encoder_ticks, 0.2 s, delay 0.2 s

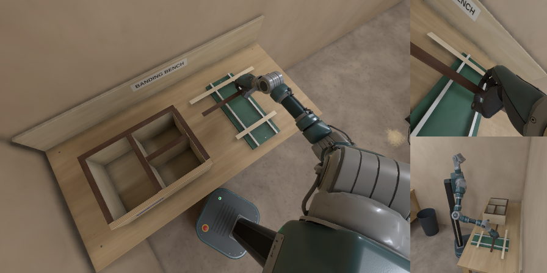R joints -23 33 35 87 42 -49 -5, 330 -568 863, -1 0 -100, 89 -45 -1, 7, tips 18 30 107, 18 62 108, 7 44 67, -10 41 60, -21 40 55. Torso joints 866. Base. Camera 275 -32 1645, 12 -30 -95, -88 -48 4
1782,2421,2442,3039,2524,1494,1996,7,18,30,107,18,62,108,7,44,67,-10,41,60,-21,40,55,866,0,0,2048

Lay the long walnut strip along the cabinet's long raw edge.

1736,2414,2485,3263,2475,1338,2127,0,18,33,105,19,58,107,7,44,67,-10,41,60,-21,41,54,866,0,0,2048
